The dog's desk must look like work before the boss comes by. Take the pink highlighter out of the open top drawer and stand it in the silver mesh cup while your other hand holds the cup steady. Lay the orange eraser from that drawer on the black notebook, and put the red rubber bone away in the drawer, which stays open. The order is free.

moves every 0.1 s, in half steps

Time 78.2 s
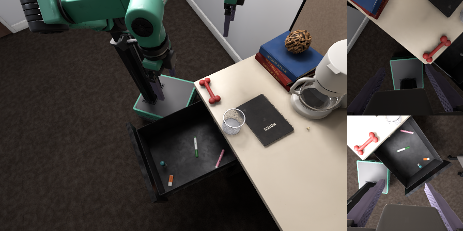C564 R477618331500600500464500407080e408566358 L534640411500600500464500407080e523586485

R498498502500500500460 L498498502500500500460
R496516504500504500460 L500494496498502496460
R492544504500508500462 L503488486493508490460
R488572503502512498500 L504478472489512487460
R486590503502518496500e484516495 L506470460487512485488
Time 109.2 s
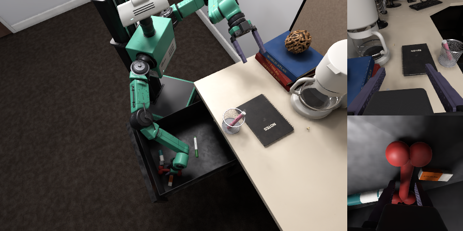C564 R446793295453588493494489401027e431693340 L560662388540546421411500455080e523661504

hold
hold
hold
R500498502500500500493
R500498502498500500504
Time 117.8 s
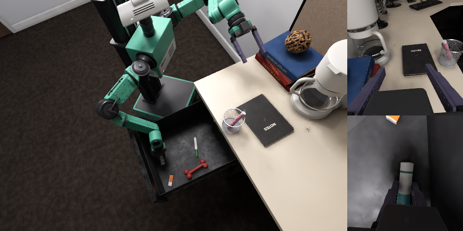C564 R436794315495597477404489476024e393681350 L560662388540546421411500455080e523661504

hold
R504474504502492504500
R510454503505484510500
R510456503503478518500
R508466500501474526500
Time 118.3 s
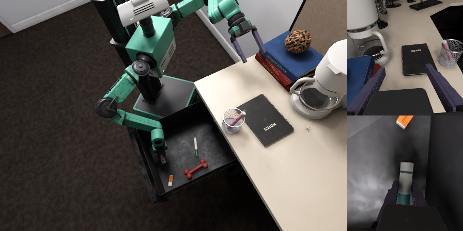C564 R438786316488597478409480463024e392680350 L560662388540546421411500455080e523661504

R506474494502468530500
R504482492502466532500
R501488490500466532500
R499492488500466532500
R499492488500466534500
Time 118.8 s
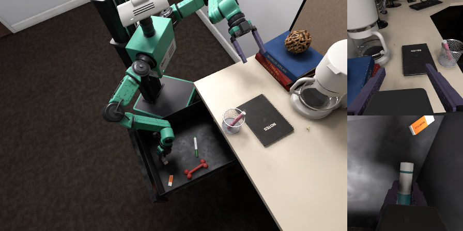C564 R439783313467590472436457437024e400683345 L560662388540546421411500455080e523661504

R499492490502466534500
R501494490504466534500
R501494490506468536500
R499494490506470538500
R499492490508472538500
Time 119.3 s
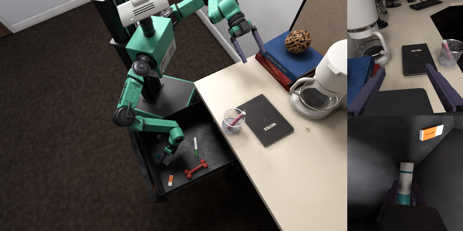C564 R439781309448577463476446420024e411688341 L561662388540546421411500455080e523661504

R499492490508474538500
R499492490510474537500
R500492492512476539500e552520495
R502492492512478541500
R503490490514480541500
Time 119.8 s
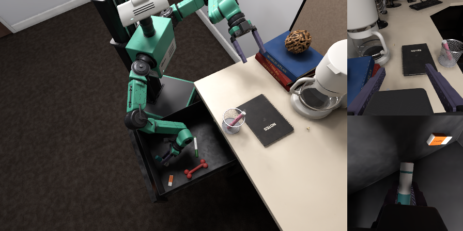C564 R439780306431558457515454412024e424694340 L560662388540546421411500455080e523661504

R501492490518484539500
R501492490520484539500
R502492492520486539500
R502494492518486537500
R502496494518486535500
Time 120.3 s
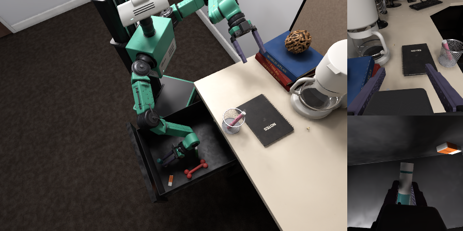C564 R440778304419538456540482410024e437701342 L561662388540546421411500455080e523661504

R504498494514486533500
R504500494510486529500
R502504494505486524500
R502508496503486518500
R502504498501490510500
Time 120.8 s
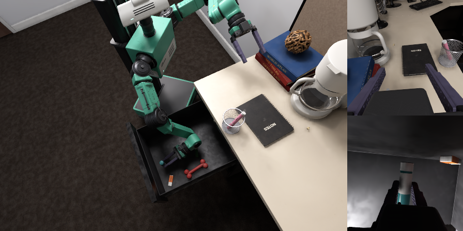C564 R441780302417522448553500415024e445708347 L560662388540546421411500455080e523661504

hold
hold
R498508500
R498518500
R498516502500498500500
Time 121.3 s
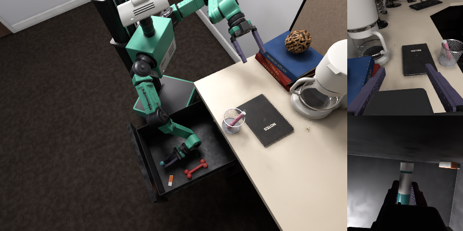C564 R441783302418521447554500416024e447711348 L561662388540546421411500455080e523661504

R500510502
R500506502
R498502500500500500538
R498500500
hold
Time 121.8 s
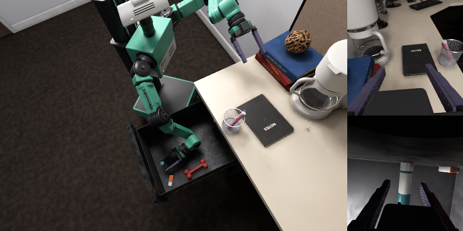C564 R441784302418521447555500416062e447712349 L560662388540546421411500455080e523661504

hold
hold
hold
R519476511500508492500
R535454520499518486500
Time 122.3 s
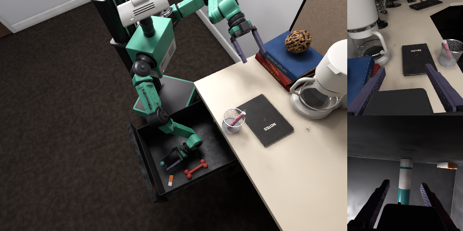C564 R444781303417525450551498414062e447711349 L561662388540546421411500455080e523661504

R533456516497524480500e509466487
R527470509495528476500
R520480501490532473500
R514488497486536469484
R510494493484536469500
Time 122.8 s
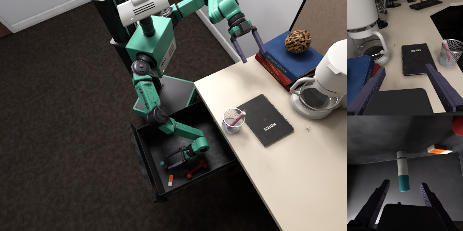C564 R450775304414544473521481404062e448703346 L561662388540546421411500455080e523661504

R508498492482536469500
R507502490482534469500
R505502490482534471500
R505504490480534471500
R505506490478532469500
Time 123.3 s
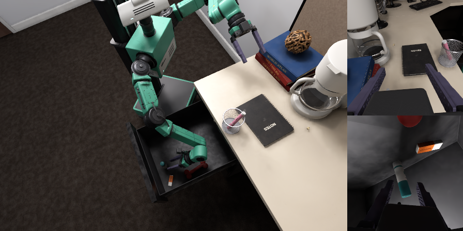C564 R452776301424564490481463409046e445701344 L561662388540546421411500455080e523661504

R503504490478534469500
R503504490480534471500
R503502488480534471500
R503502488480534471500
R505500488480534469500
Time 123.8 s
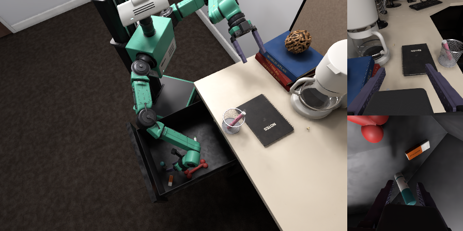C564 R453778297443582498442458430046e436696341 L560662388540546421411500455080e523661504

R505498488480532469500
R503494486480534471500
R501490484480534471500
R501488482480534469500
R501486482480534469500
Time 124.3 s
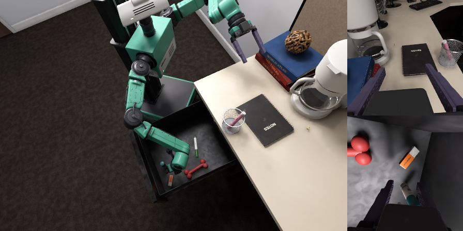C564 R454776292468595496413469462046e422690340 L560662388540546421411500455080e523661504

R501486480482534471500
R501486478480534473500
R499488478479534475500
R497490478481532477500
R497494480481530481500
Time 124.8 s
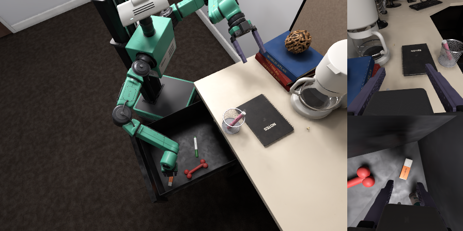C564 R454773286488598484401488496046e411685341 L560662388540546421411500455080e523661504

R495500484481526487500
R493508488482524493500
R491512490484520497500
R494508494492512496500
R498502500498504498500
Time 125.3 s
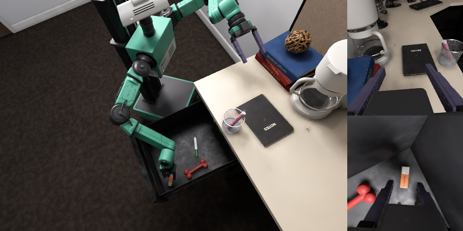C564 R452776283490596474401494515046e408684342 L561662388540546421411500455080e523661504

R498498502
hold
R500502500
R498522496
R496544492
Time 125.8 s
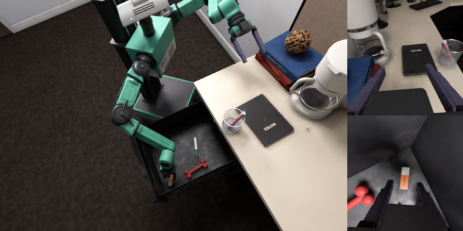C564 R452780282490596474401494515046e409685342 L560662388540546421411500455080e523661504

R495550490498500502500
R496546492498500500497
R496540494
R498534494
R498524496
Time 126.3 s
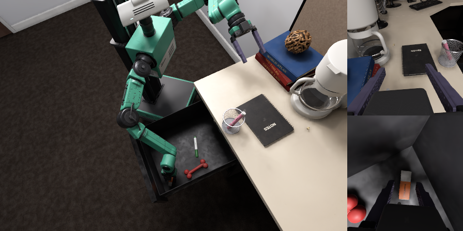C564 R451792280490596474401494515043e416691341 L560662388540546421411500455080e523661504

R498516498
R498508498
R500504500
hold
hold
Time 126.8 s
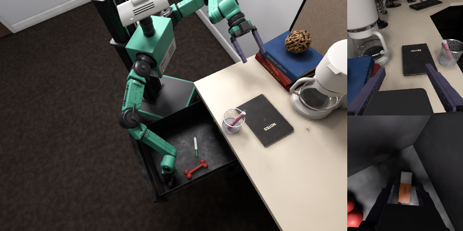C564 R451794280490596474401494515043e417692341 L561662388540546421411500455080e523661504

R498496502500500500475
hold
hold
R500498500
hold
R500498502498500500495
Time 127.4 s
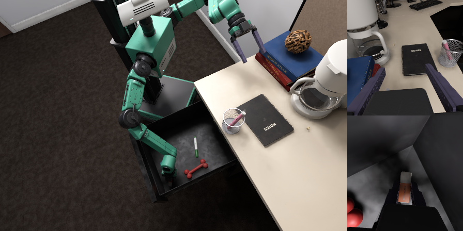C564 R451794280490596474401494515021e417692341 L560662388540546421411500455080e523661504

hold
hold
R509472512500498500500
R519444523500496498500
R526424533500492494500
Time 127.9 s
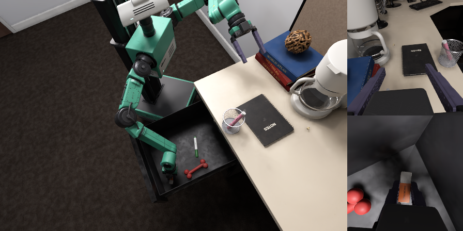C564 R454786283492596472401495513021e414689341 L561662388540546421411500455080e523661504

R532412540499490490500
R541406548499486484500
R545404554501482480500
R549402557503478476500
R552402561503476474500
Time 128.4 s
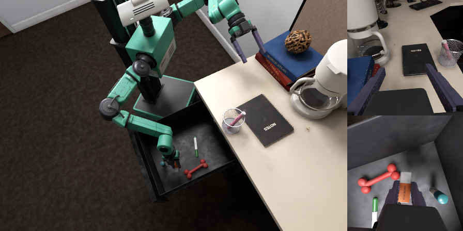C564 R466760297514595472401513496021e398677346 L560662388540546421411500455080e523661504

R554400563505474474500e454480531
R556400563507472474500e463494526
R556402565509470475500
R558404567511470475500
R560406571511470479500
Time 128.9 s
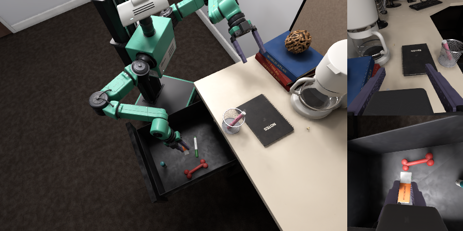C564 R481734314541590486411536473021e389674353 L560662388540546421411500455080e523661504

R560406575511470483500
R560410577511470487500
R560412577512470491500
R562416577510470493500
R564418576508470498500
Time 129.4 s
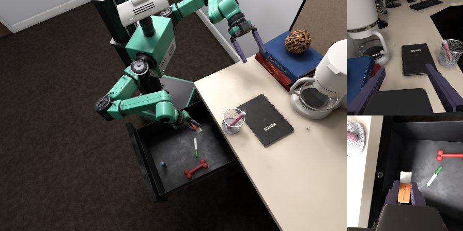C564 R498710335550587506425546453021e396677348 L560662388540546421411500455080e523661504

R566422576504472502500
R568426574502474506500
R574430570498476508500
R580434564494478508500e643492486
R587442555488480509500
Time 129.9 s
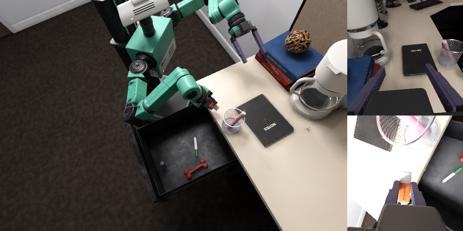C564 R519691353540590516434540436021e429679339 L561662388540546421411500455080e523661504

R593446545480484509500
R602460528474486509500
R611472512470490506500e613446558
R612484494468494502500e592446565
R605492478466496500500
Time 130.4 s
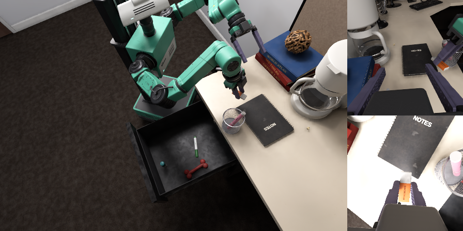C564 R548683357531595497439517423021e463666352 L561662388540546421411500455080e523661504

R594506471466494498500
R586518465470494496500
R568534466476492495500
R548540471482490495500
R525528483490492495500
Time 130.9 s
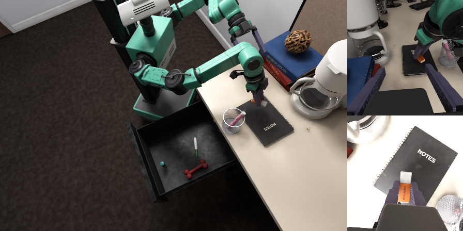C564 R566690349533592478445500417021e478665367 L561662388540546421411500455080e523661504

hold
hold
hold
R498502500
hold
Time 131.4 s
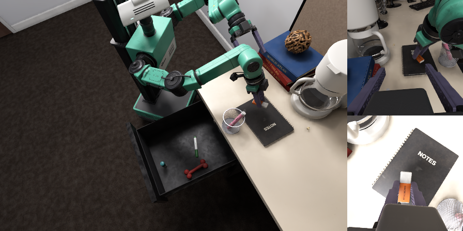C564 R567691349534591478446500416021e478666366 L561662388540546421411500455080e523661504

R496510500
R496528498498502500500
R496538498
R496538500
R496528500
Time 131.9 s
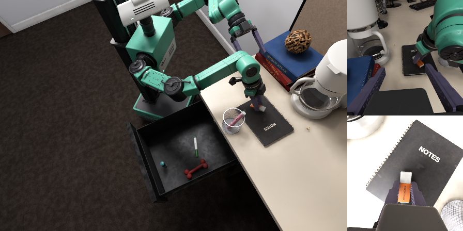C564 R566699348534591477445499417021e476670362 L561662388540546421411500455080e523661504

R498518500
R498512500
R498510500
R498506500500500500524
R498504500
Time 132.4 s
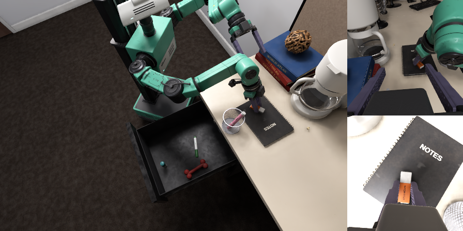C564 R566701348534591477445499417021e476672361 L561662388540546421411500455080e523661504

hold
hold
hold
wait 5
R496498502
hold
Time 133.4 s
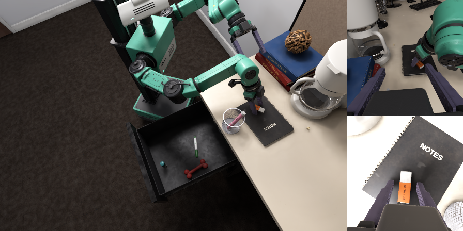C564 R566702348534591477445499417046e475672361 L561662388540546421411500455080e523661504

hold
hold
R492476504e496484502
R486450509500500498500
R479434511
R473428514
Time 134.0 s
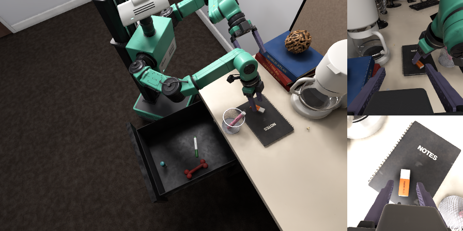C564 R564693349535591477445500417046e474668361 L561662388540546421411500455080e523661504

R467428514
R461432514500500500534
R459438514
R461446514
R465454512
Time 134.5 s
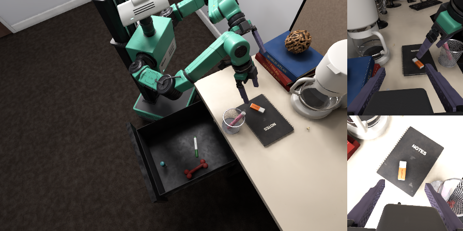C564 R554675353535591477445500417080e470661360 L560662388540546421411500455080e523661504

R469462512
R480480507
hold
hold
hold
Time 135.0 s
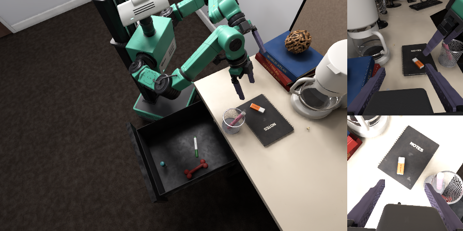C564 R550670354535591477445500417080e469660359 L561662388540546421411500455080e523661504

R498498502
hold
hold
hold
hold
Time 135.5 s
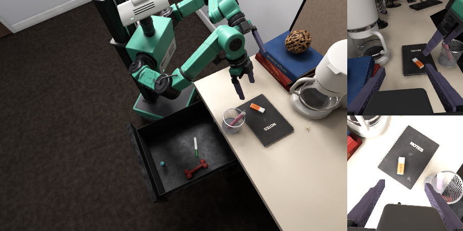C564 R550670354535591477445500417080e469660359 L561662388540546421411500455080e523661504

hold
hold
hold
hold
hold
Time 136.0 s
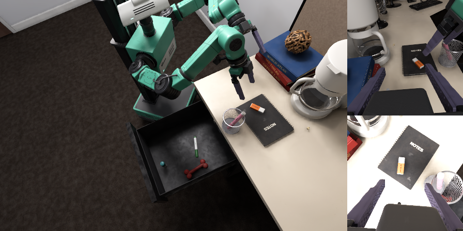C564 R550670354535591477445500417080e469660359 L561662388540546421411500455080e523661504

done
